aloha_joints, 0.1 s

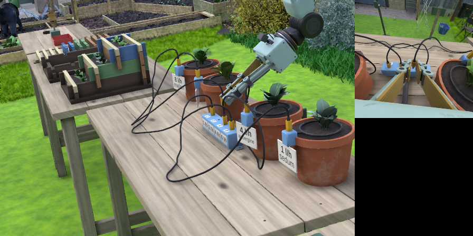R joints -8 57 143 11 -75 5, 756 36 125, 82 -7 -57, -9 -100 0, 14. Torso joints 247. Base. Camera 1407 1618 686, -27 -90 -34, -94 32 -12
[-0.134, 0.988, 2.494, 0.189, -1.303, 0.080, 0.08, 0.247, 0.000, 0.000, 0.000]

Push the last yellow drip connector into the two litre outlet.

[-0.132, 1.005, 2.476, 0.189, -1.294, 0.078, 0.00, 0.247, 0.000, 0.000, 0.000]
